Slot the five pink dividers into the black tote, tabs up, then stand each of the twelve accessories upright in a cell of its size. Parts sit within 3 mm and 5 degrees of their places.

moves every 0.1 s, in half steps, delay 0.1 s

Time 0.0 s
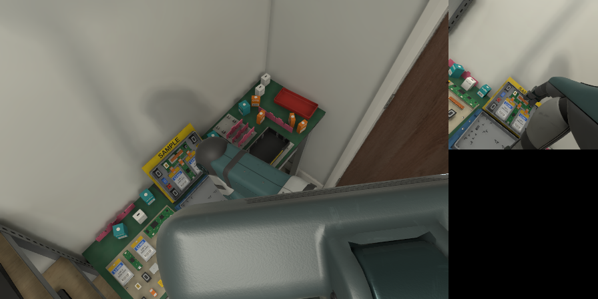C561 R495779332462588528434453559096t515488623i521606624m504606625e487683344

hold
Rt507504501i500503499m500501500
Rt537527501i501509496m500509499
Rt558557487i503525486m500522495
Rt550582467i505530479m500539482
Rt510588453i504528478m500535479
Rt485562464
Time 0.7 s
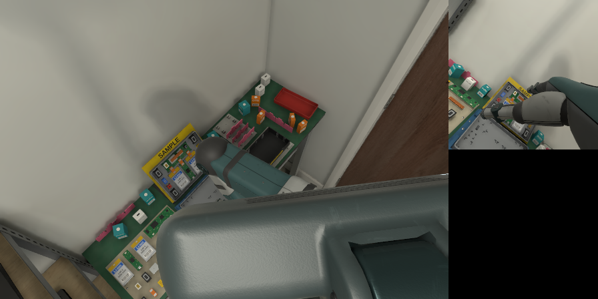C561 R495779332462588528434453559065t580555603i525631610m504638615e487683344

Ri501506493
Rt488509496i500499501m501501499
Ri499480512m501488509
Rt501498501i498458511m501464516
Rt505496503i498449501m500446509
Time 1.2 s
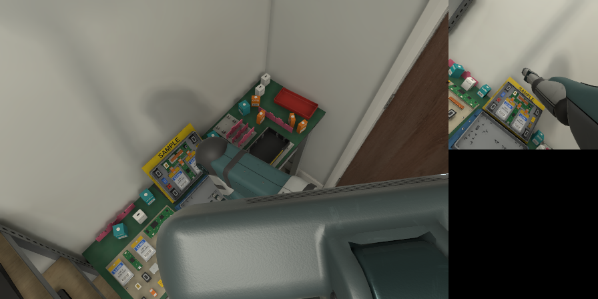C561 R495779332462588527434453559020t559601577i525628610m505644610e487683344

Rt505495503i498462492m500450498
Rt503497501m500470493
Rt501498501m500488495
Rm500496498
Ri500496498m500494497
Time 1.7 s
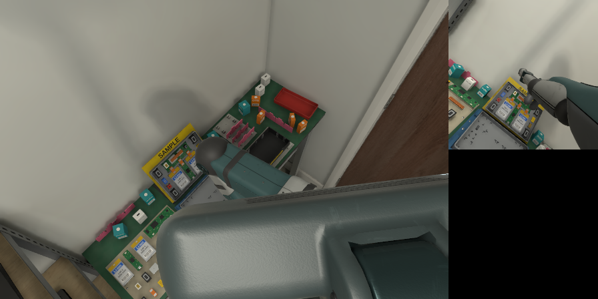C561 R495779332462588528434453559000t564596579i523581605m505585612e487683344

R499502502501500498500i500487492m500485492
R498506506501500496500m500486492
R494516517504498489500i500497498m500496498
R489530530508494477500i500497498m500497498
R482544551512490466500t498501500i500497498m500496497
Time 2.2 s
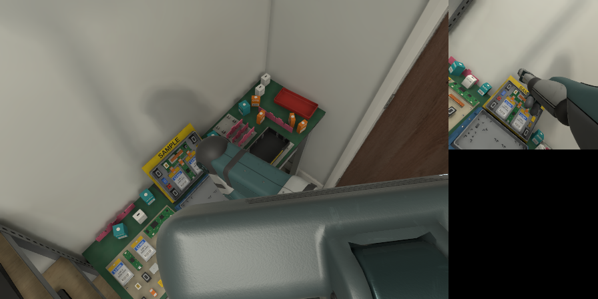C561 R494782334467590529431456557000t564595580i523570599m505572605e488681345

R479554573516486455500t496502499
R477554589517480447500t495503499i500496497m500495496
R478546598514476443500t502499500i500498499m500499500
R479532601512474443500
R484518605509470444500m500501501
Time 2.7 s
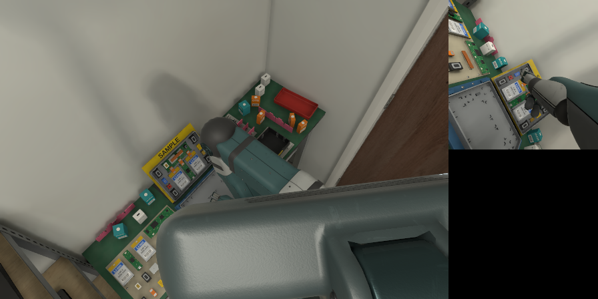C561 R489795356501592539409484540000t562597579i523565595m505566601e494666352

R487502608507468445500
R491488609502466446500
R496474609499462449500
R501460611496460452500
R506444608493460455500
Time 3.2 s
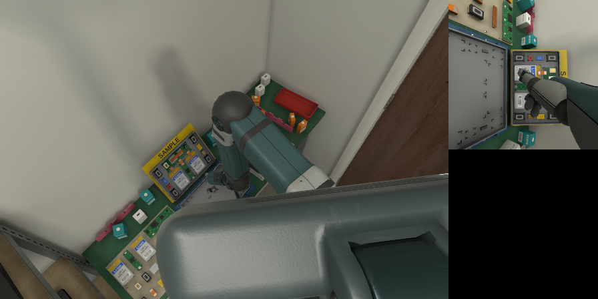C561 R488793385530582549405529509000t564595580i523565596m505567601e503650357

R511430606490458456500
R517416603489456460500
R522402601485454463500
R528388595482452466500
R535376589481452470500
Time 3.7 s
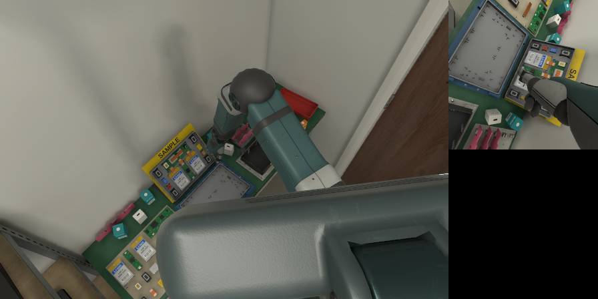C561 R491771412537575555425559470000t564595580i523565596m505567601e514635358

R540366580480452474500
R543360570478454479500
R542372555478460484500
R535394538481468489500
R524430523486480493500
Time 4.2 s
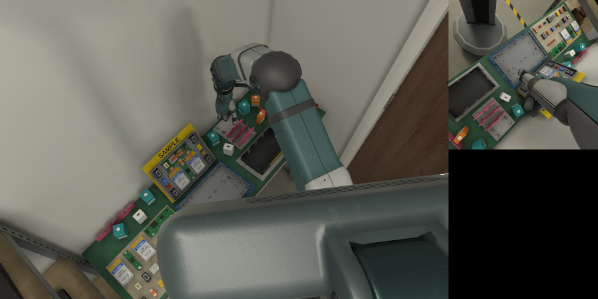C561 R500737430529578556458563435000t564595580i523565596m505567601e523625357

R513464511492490497500
R505488504
R500496500
R500500500500500500500
hold
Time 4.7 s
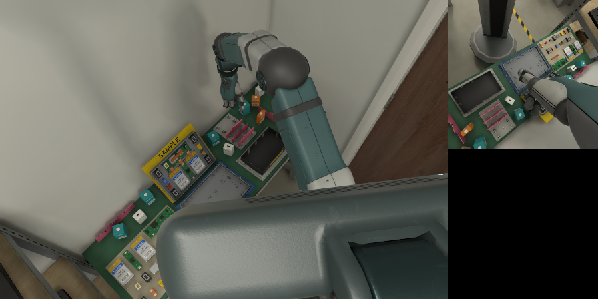C561 R503730432527580554464560429000t564595580i523565596m505567601e525624357

Rt501499500
Rt504491505
Rt502492504
Rt512485506
Rt525471506
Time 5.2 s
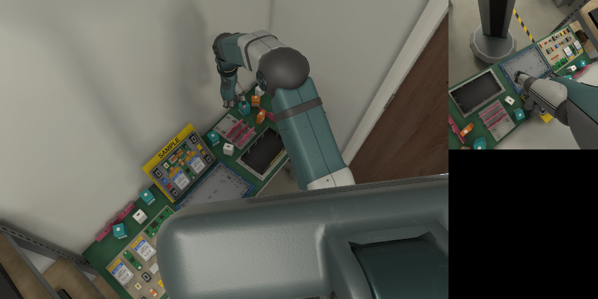C561 R503730432527580554464560429000t569586584i523565596m505567601e525624357

Rt524471505
Rt519469504
Rt511472503
Rt507473503
Rt501474506
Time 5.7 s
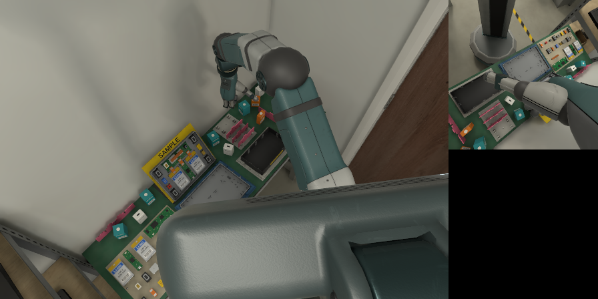C561 R503730432527580554464560429009t598542592i523565596m505567601e525624357

Rt497474506
Rt495474505
Rt494472503
Rt494474501
Rt492482502 B496500505
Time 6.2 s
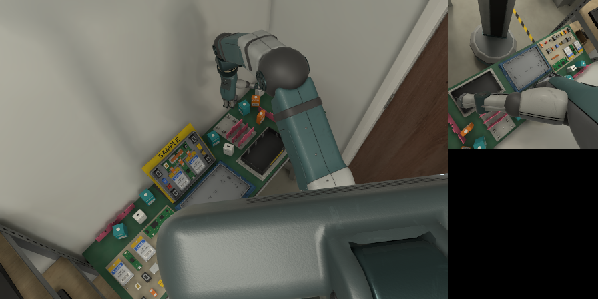C561 R503730432527580554464560429050t591501599i523565596m505567601e525624357

Rt489489506 B486500518
R499498496t487494508 B472499536
Rt486496509 B459498553
R498494489t486497508 B449497564
R498496493t486498507 B445497568
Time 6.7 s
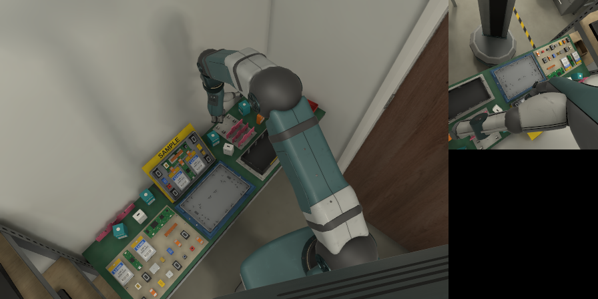C561 R486730408519580557474560425063t572488610i523565596m505567601e518624337

Rt485498507 B445497568
Rt484499506 B450497562
Rt484499505 B458498553
Rt483499505 B471499537
R500504506t479499504 B485499519
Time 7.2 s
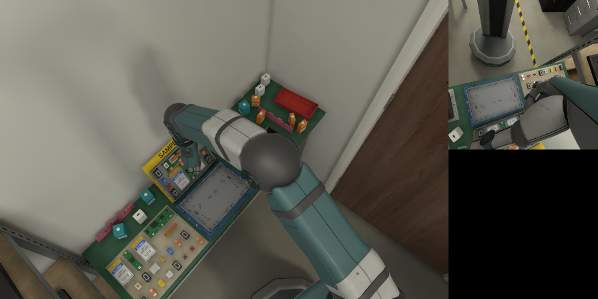C561 R469729368507580560490561421065t547486619i523565596m505567601e515624305

R500504511t479500503 B499500510
R500506511t481501502 B511500515
R499502504t483502501 B521500531
B529501548
R494500498 B536502562
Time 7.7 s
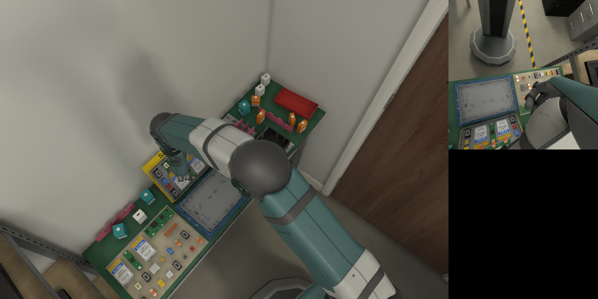C561 R454730364502580560497560420063t518488623i523565596m505567601e506624305

B541502570
R496502501t499500500 B544503573
B545503575
B545503574
B541502567
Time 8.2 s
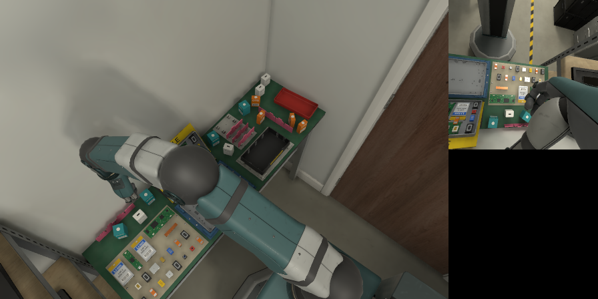C561 R410730346486580559518560422063t516488623i523565596m505567601e476624302

B535502559
B528501547
R506498500 B520501532
B510500516
R505498504
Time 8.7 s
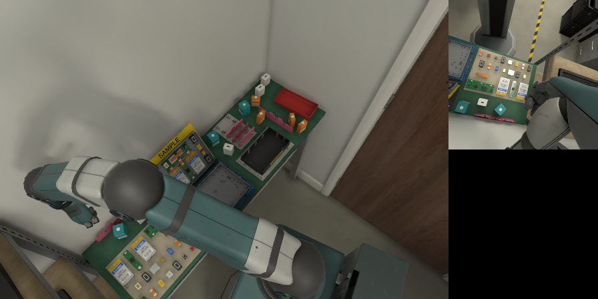C561 R388730330478580556530560426063t515488623i523565596m505567601e459624297

hold
hold
hold
hold
hold
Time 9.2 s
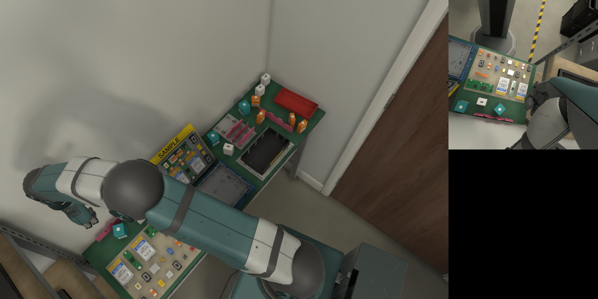C561 R388730331478580556529560426063t515488623i523565596m505567601e460624297

hold
hold
hold
hold
R500502500
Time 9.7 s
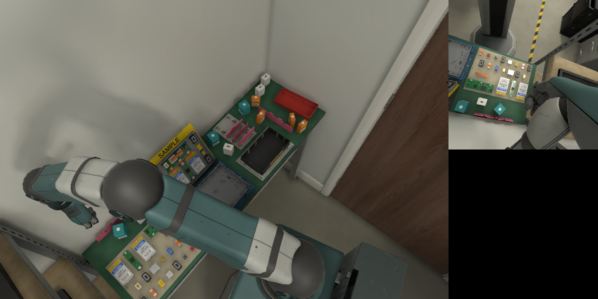C561 R388730331477580556529560426063t515488623i523565596m505567601e460624297

R500508500e500510500
R500518500e500518500
R500528500e500528500
R500534500e500534500
R502542501e500542500
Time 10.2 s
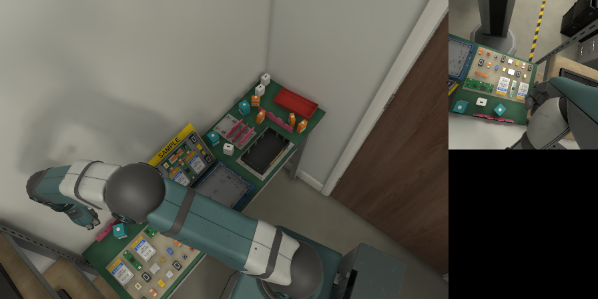C561 R388736331478580556529560426063t515488623i523565596m505567601e459630297

R500548500e500546500
R500554500e497550501
R500550500e497548501
R500546500e500544500
R500540500e500542500
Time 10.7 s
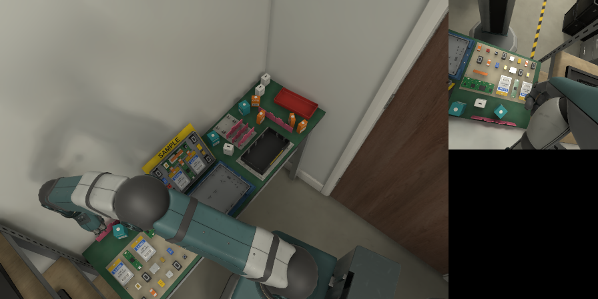C561 R388749331478580556529560426063t515488623i523565596m505567601e459642297

R500542500e500542500
R500540500e500542500
R500542500e500542500
R500542500e500542500
R500540500e500542500
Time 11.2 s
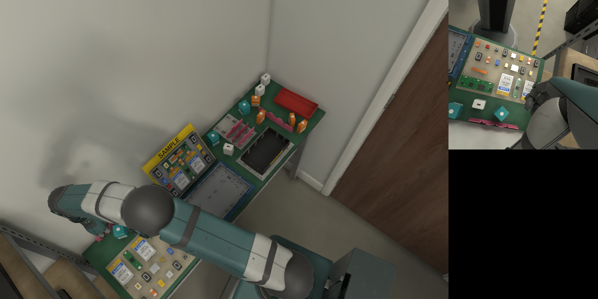C561 R388760331478580556529560426063t515488623i523565596m505567601e459653297

R499542502e500542500
R500542500e500542500
R500540500e500540500
R500540500e500540500
R502540501e500540500
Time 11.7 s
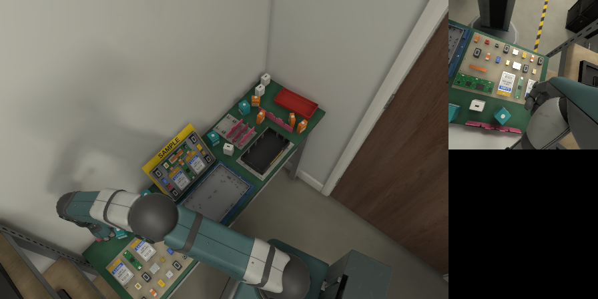C561 R388770331477580556529560426063t515488623i523565596m505567601e459664297

R502540501e502540501
R500540500e500542500
R500540500e500542500
R500542500e500542500
R500542500e500542500
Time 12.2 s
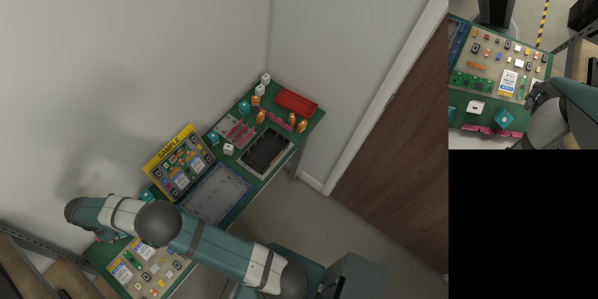C561 R388781331477580556529560426063t515488623i523565596m505567601e459675297

R500542500e500542500
R500540500e500542500
R500544500e500544500
R500542500e500544500
R500544500e500544500
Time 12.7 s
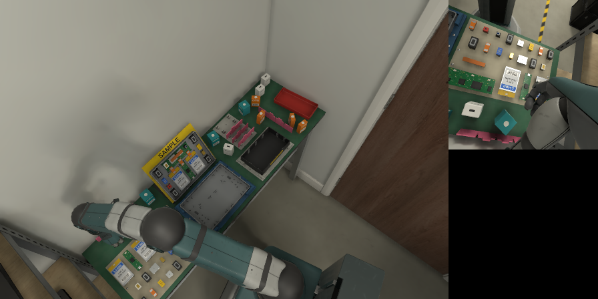C561 R388792331478580556529560426063t515488623i523565596m505567601e459686297

R500542500e500542500
R500540500e500540500
R500534500e503536499
R500526500e504534499
R502516501e503522499
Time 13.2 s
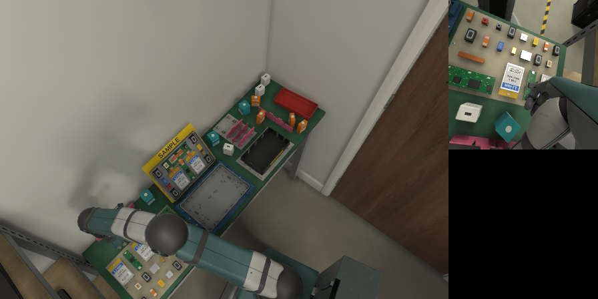C561 R388802331477580556529560426063t515488623i523565596m505567601e459696297

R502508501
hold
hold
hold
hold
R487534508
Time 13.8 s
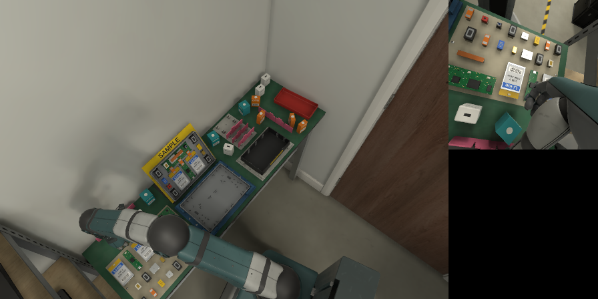C561 R389803331477580556529560426063t515488623i523565596m505567601e460697297

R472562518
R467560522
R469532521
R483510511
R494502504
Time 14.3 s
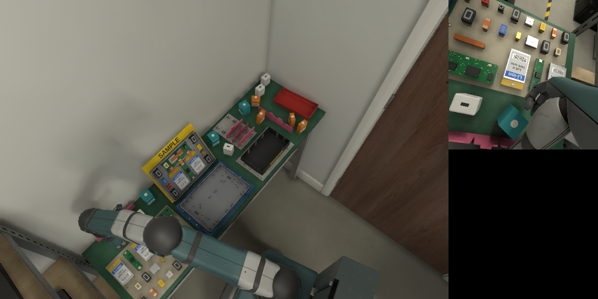C561 R382813335478580556529560426063t515488623i523565596m505567601e454709300

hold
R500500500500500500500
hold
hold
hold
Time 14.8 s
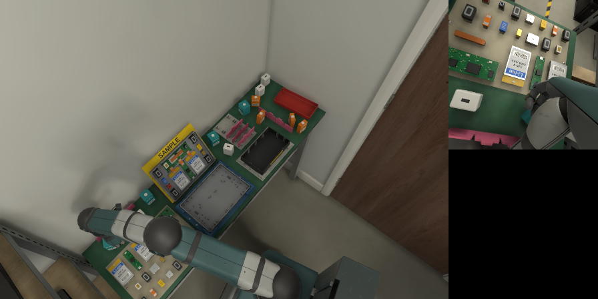C561 R382813335478580556529560426063t515488623i523565596m505567601e454710300

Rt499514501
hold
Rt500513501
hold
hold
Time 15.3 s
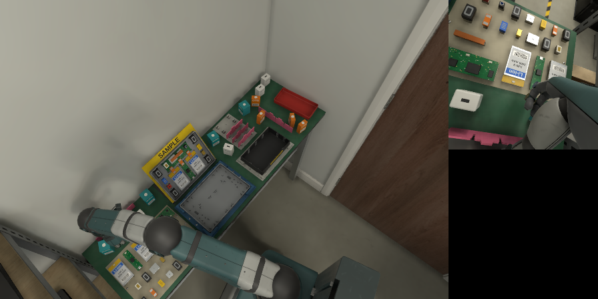C561 R382813335478580556529560426049t515502624i523565596m505567601e454709300

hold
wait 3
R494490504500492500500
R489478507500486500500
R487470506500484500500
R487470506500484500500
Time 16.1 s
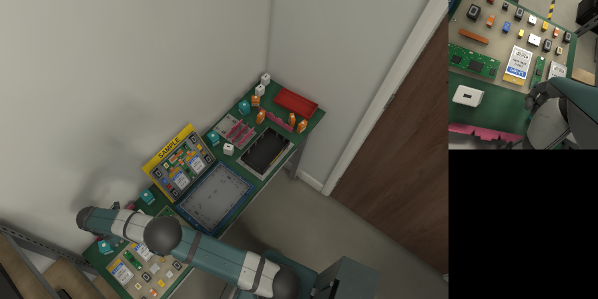C561 R380810336474580554534560428047t515504625i523565596m505567601e454709300

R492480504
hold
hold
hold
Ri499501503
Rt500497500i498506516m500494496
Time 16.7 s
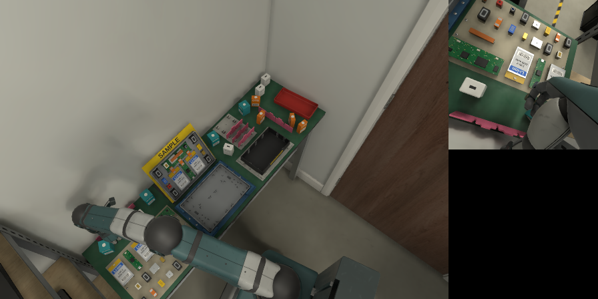C561 R379807337471580553538560430047t515504625i523565597m505567601e454708300

Rt500491500i496522528m500485491
Rt500486499i494535523m501481481
Rt500488498i496531510m500484480
Ri498515500m501491485
Rt500497499i498506498m501496492
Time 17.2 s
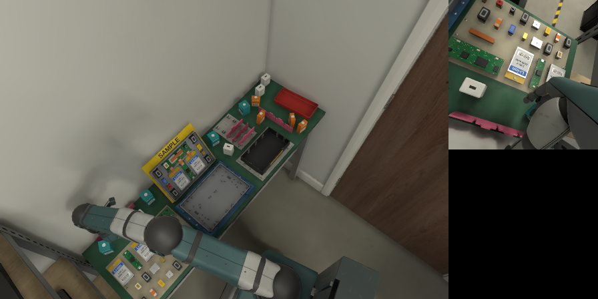C561 R379807337471580553538560430070t515489623i517603625m505545579e454708300

Rm501498496
hold
Rt500506501i499495501
Rt500516501i500482498
Rt500516498i500482496
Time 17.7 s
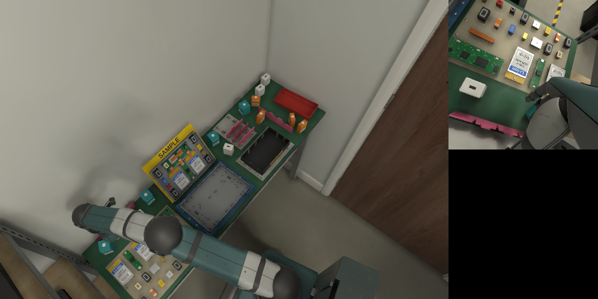C561 R379807337471580553538560430061t515495624i515597625m506543575e454708300

R499500502500498500500t500513494i500485489
R497500501500496500500t501512486i501488485
R497500501500496500500t501511485i501489488
R497500501500496500500t501512489i501490494
R497500503500496500500t501512495i501491499
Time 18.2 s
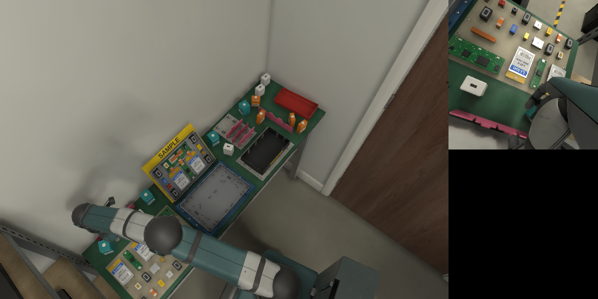C561 R378807337470580552540560431027t516516608i516574608m506543575e454709301

R497500503500496500500t501510498i502488500
R497500501500496500500t501510499i501490500
R497500501500496500500i501495500
R496498501500496500500i500497500
R495500502500496500500t499498500i500498499m500500499
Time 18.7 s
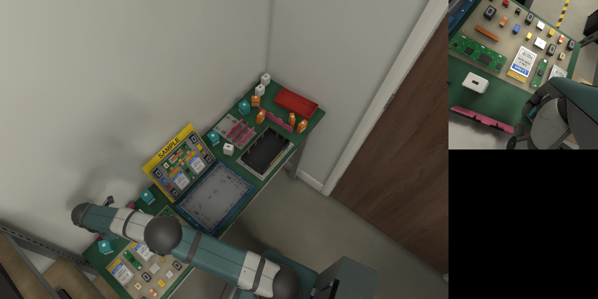C561 R377807337468580551543560432008t518530606i518562608m506543575e454710301

R497500503500496500500t500501498i501492497m500500497
R497500503500496500500t500502500i500499500m499500500
Rt501504500i500502501m500500501
R500500500500498500500t500503500i500499500m500500501
Rt500501500i500502500
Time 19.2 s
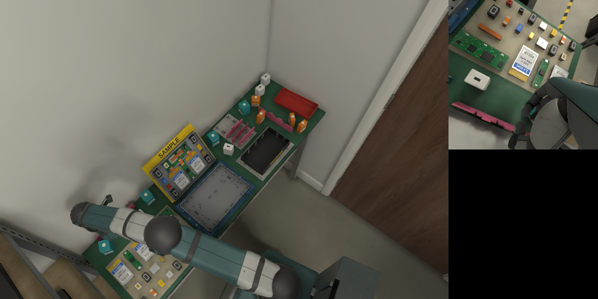C561 R377807338467580550545560434004t518532606i518560607m506543574e454710301

hold
Rt500503501i500497501
R498498499t500504501
R497498501500498500500t500504500
R497500501500496500500t500503500i501495500
R497500501500496500500i501495500
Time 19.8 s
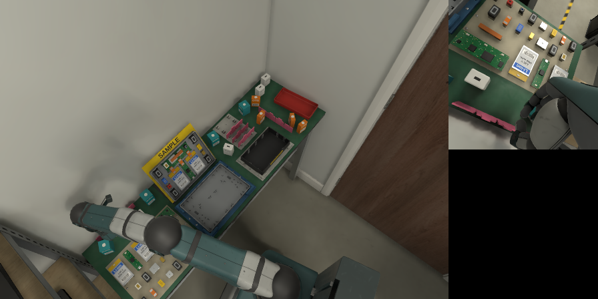C561 R376807338466580550545560434000t518536607i518556608m506543574e453711301

Rt500502500i501495500
R500500500500498500500t500502500
Rt500504500
Rt500505499
Rt500501499i500498499
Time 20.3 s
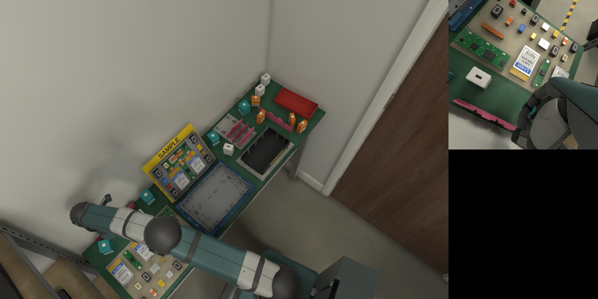C561 R376807338465580549547560435000t517540607i519552609m506543574e453711301

Rt500502498i500497498m500500498
Rt500497505m500500497
Rt500500509
Rt500500509
Rt499497508
Rt499495506
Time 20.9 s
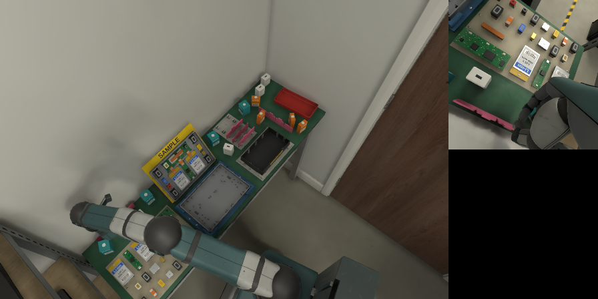C561 R376807338465580549547560435000t517537617i519550607m506543571e453711301

Rt499495505
Rt499496504
Rt499497503
Rt500497502
Rt500497501
hold
Rt500498501
hold
R499502502
R497516503500496500500
R492534504500490500500
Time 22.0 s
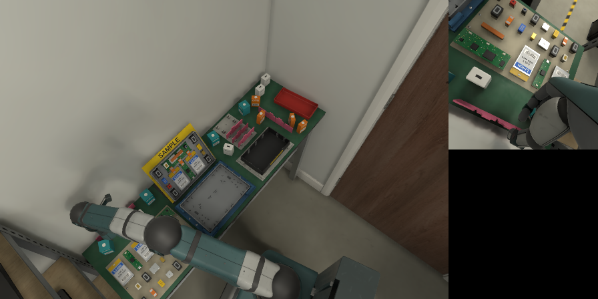C561 R376807338465580549547560435004t515527625i520549607m506543571e453712301

R482548509500478500500
R474552514500468500500
R476542515500470500500
R484526509500480500500
R492508504501490503500
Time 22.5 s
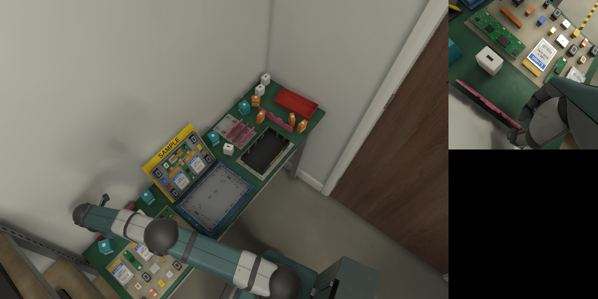C561 R371819340456580540560560446004t515527625i520549607m506543571e450724303

hold
hold
hold
Rt500488500
Rt500498500
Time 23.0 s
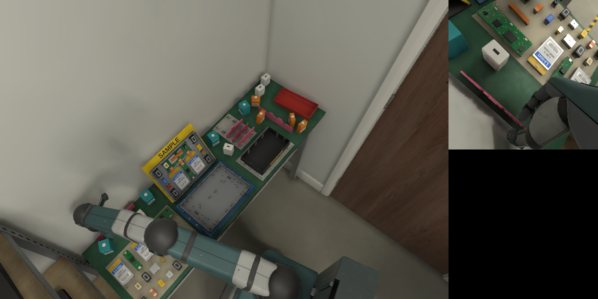C561 R370819340454580539560560448006t515525625i520549607m506543571e450724303

Rt500508500
R499500502t500520497
Rt500512499
Rt500503500
Rt500496501
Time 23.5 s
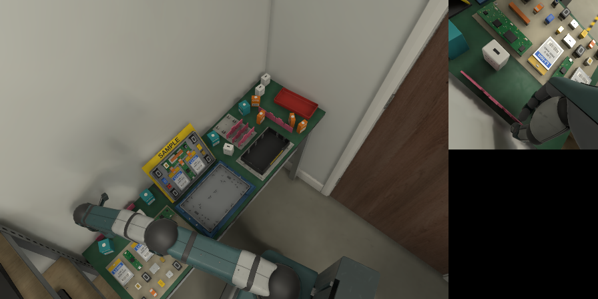C561 R370819341454580539560560448000t515534624i520549607m506543571e450724303

Rt500496501
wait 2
R499514502t500498500
R497530503
R497536503
R497530501
R499520502500500500500
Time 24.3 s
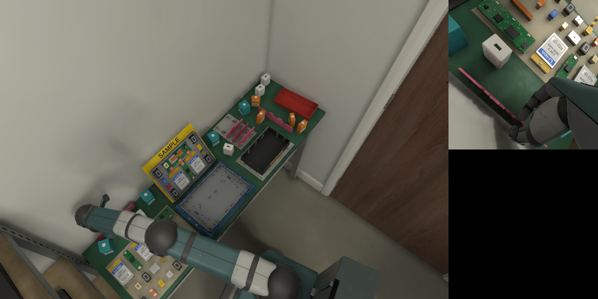C561 R369825341454580539560560448000t515532624i520549607m506543571e449729304

R497512503t500501500
hold
R499502502
hold
hold
